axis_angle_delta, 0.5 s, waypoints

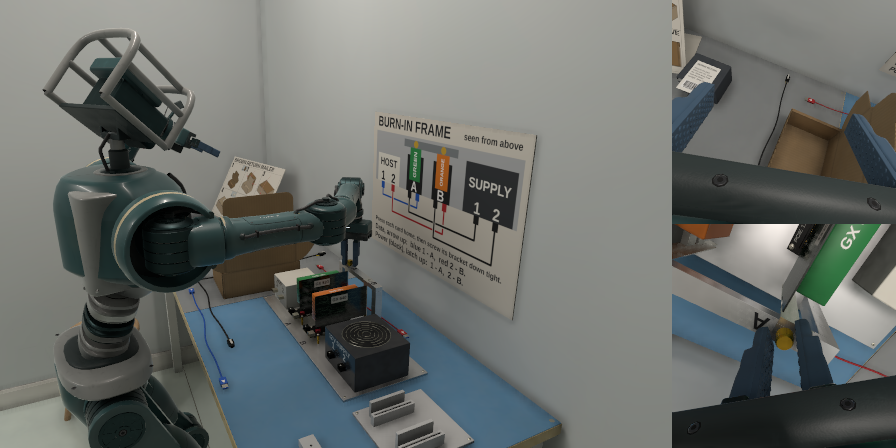R 582 -58 157, 0 -1 -100, -54 84 0, 20. L 365 394 429, 86 2 -51, 3 -100 1, 110. Base. Camera -177 -1036 669, 56 77 -31, 81 -59 0

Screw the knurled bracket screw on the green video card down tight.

right position: 0.0 0.0 0.0; rotation: 0.03 0.00 1.00 0.9; gripper: 0.1
left position: 0.0 0.0 0.0
base: 0.0 0.0 0.0
